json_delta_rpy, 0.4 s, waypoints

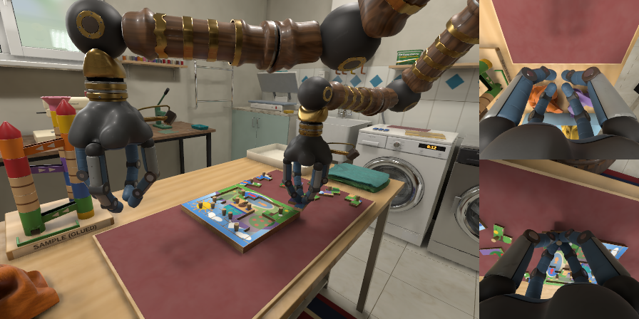R 427 -145 94, -1 0 -100, 71 70 -1, 7, tips 0 -13 178, 13 0 179, 0 13 179, -13 0 179. L 657 246 180, 0 0 -100, -84 -54 0, 22, tips 0 20 179, 21 0 179, 0 -21 179, -21 0 179. Camera 261 460 388, 51 -80 -30, -84 -54 3

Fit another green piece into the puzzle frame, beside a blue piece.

{"right": {"position": {"x": 58.5, "y": 94.7, "z": -1.4}, "rotation": {"roll": -0.1, "pitch": -0.9, "yaw": -9.1}, "grip": 0.00, "thumb": {"thumb_x": 0.0, "thumb_y": 9.9, "thumb_z": -5.2}, "index": {"index_x": -15.1, "index_y": 0.0, "index_z": -9.1}, "middle": {"middle_x": 0.0, "middle_y": -15.0, "middle_z": -9.1}, "ring": {"ring_x": 14.8, "ring_y": 0.0, "ring_z": -8.3}}, "left": {"position": {"x": -0.2, "y": -0.1, "z": 0.0}, "thumb": {"thumb_x": 0.0, "thumb_y": -0.3, "thumb_z": -0.4}, "index": {"index_x": 0.6, "index_y": 0.0, "index_z": -0.2}, "middle": {"middle_x": 0.0, "middle_y": -0.2, "middle_z": -0.3}, "ring": {"ring_x": -0.1, "ring_y": 0.0, "ring_z": 0.0}}}
